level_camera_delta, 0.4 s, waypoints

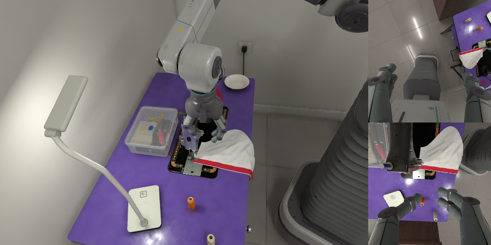R 12 506 426, 1 100 1, 99 -1 -13, 31, tips 0 -25 146, 12 23 147, -12 23 146. L 388 234 218, 0 100 0, -79 0 61, 126, tips 0 75 145, 12 -74 147, -12 -74 147. Camera 727, -7 72 69, 100 10 0

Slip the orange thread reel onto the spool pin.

R452602393499500500501t500500500i500501500m500500500 L500501499500500500500
